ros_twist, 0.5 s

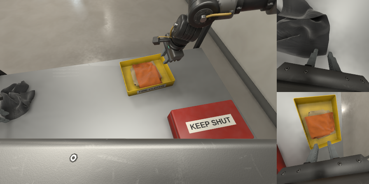R 562 -128 211, 28 16 -95, 91 26 31, 31. L 319 697 32, 3 1 -100, -89 -45 -3, 34. Base. Head 0 61. Camera 116 0 672, 48 0 -87, 0 -100 0

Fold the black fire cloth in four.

right_twist: {linear: {x: 0.000, y: 0.000, z: 0.000}, angular: {x: 0.00, y: 0.00, z: 0.00}}
right_gripper: {position: 0.031}
left_twist: {linear: {x: 0.001, y: 0.001, z: -0.030}, angular: {x: 0.00, y: 0.00, z: 0.00}}
left_gripper: {position: 0.034}
cmd_vel: {linear: {x: 0.000, y: 0.000}, angular: {z: 0.000}}
head: {pan: 0.00, tilt: 0.00}
